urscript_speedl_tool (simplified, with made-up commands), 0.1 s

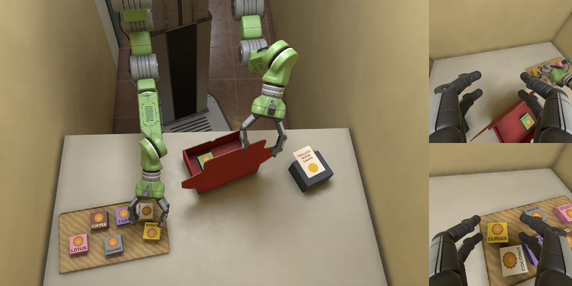R -166 1174 277, -8 66 -75, -100 -3 8, 67, tips 18 -42 146, 18 42 147, -18 41 146, -18 -42 147. L 172 899 423, -16 64 -75, -98 0 20, 68, tips 18 42 147, 18 -42 147, -18 -42 147, -18 42 147. Base. Camera 1288, 4 90 43, 100 -5 0

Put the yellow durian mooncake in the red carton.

right: speedl(in_tool([0.000, -0.004, 0.009, 0.02, -0.02, -0.01]), a=5)
right: rq_move(118)
right: set_thumb([0.000, 0.000, 0.000])
right: set_index([0.000, 0.000, 0.000])
right: set_middle([0.000, 0.000, 0.000])
right: set_ring([0.000, 0.000, 0.000])
left: speedl(in_tool([0.000, 0.000, 0.000, 0.00, 0.00, 0.00]), a=5)
left: rq_move(117)
left: set_thumb([0.000, 0.000, 0.000])
left: set_index([0.000, 0.000, 0.000])
left: set_middle([0.000, 0.000, 0.000])
left: set_ring([0.000, 0.000, 0.000])
set_base([0.000, 0.000, 0.00])
